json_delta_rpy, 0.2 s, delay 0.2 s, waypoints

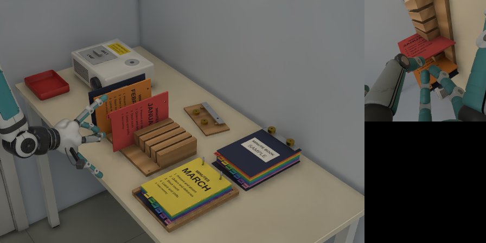R 561 -342 873, 93 5 -36, -14 96 -23, 13, tips 0 -14 147, 113 -37 129, 8 12 147, -9 12 147, -113 -36 129. Base. Camera -52 -1415 1756, 54 62 -57, 76 -65 1

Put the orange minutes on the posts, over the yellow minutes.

{"arm": {"position": {"x": 22.0, "y": 86.7, "z": 0.0}, "rotation": {"roll": 5.5, "pitch": 0.0, "yaw": 1.3}, "thumb": {"thumb_x": 0.0, "thumb_y": 1.2, "thumb_z": -0.9}, "index": {"index_x": -0.3, "index_y": 0.4, "index_z": 0.4}, "middle": {"middle_x": -0.4, "middle_y": 0.5, "middle_z": -0.3}, "ring": {"ring_x": 0.1, "ring_y": 0.1, "ring_z": 0.0}, "little": {"little_x": 1.0, "little_y": -0.1, "little_z": 1.0}}, "base": {"forward": -0.8, "left": -0.6, "turn_left": 0.0}}
